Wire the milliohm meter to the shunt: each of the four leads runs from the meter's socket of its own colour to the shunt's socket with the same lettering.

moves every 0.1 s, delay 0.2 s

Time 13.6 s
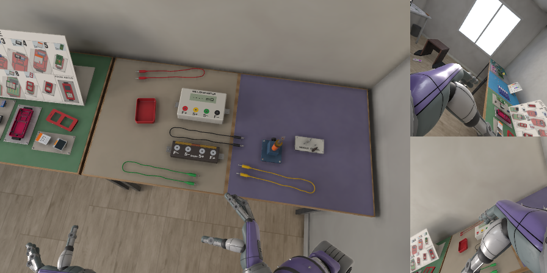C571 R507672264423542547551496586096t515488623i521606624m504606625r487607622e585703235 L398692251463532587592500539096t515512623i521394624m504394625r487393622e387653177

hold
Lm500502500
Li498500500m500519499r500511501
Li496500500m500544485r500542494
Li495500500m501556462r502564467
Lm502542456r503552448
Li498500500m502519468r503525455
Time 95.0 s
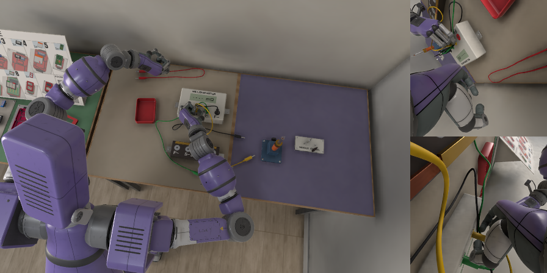C571 R490748374539540583409500542011t518529606i517566607m507544572r490540565e525736259 L459727419549535580436451560010t518471607i518435608m507457574r490460566e368705346

R496485492
R497484495i500499500
R498487497
hold
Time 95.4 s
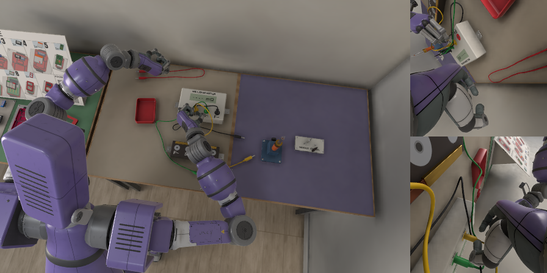C571 R488742370539539583409500542010t518529606i517565608m507543574r490540566e527731257 L459726419549535580436451560010t518471607i518435608m507457574r490460566e368705346

R500498500
hold
hold
hold
L501498498
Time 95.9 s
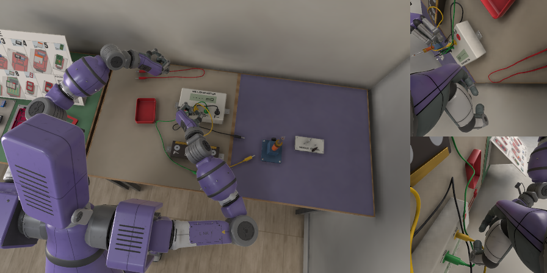C571 R488739370539540583409500542010t518529607i517565608m507543574r490540566e527730257 L459727419549535580436451560010t518471607i518435608m507457574r490460566e368705346

L502494495499502499500
L502488491497505497500
L502481487496507496500e498502500
L501474483496509494500e497504501
L499469481496511493500e496505500
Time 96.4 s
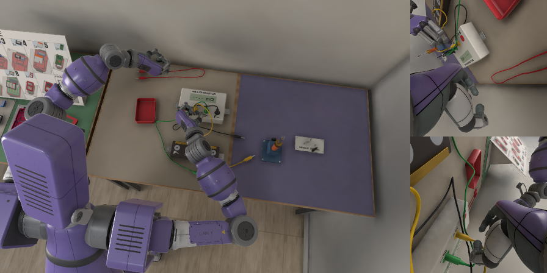C571 R488739370539539583409500542010t518529607i517565608m507543574r490540566e527730257 L459723416553536577438454564010t518471607i518435608m507457574r490460566e367705347

L494462480497513492500e496505500
L489458479497514490500e495507500
L483456480499514489500e493506501
L476456481500515489500e494506500
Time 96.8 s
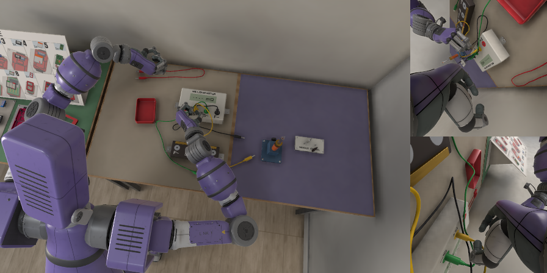C571 R488739370539539583409500542010t518529607i517565608m507543574r490540566e527730257 L459708407569532565446464576010t518471607i518435608m507457574r490460566e366707347

L470458483502514488500e493507501
L467461485503513488500e493507500
L465467488504511489500e492507500
L466472490505510490500e494505500
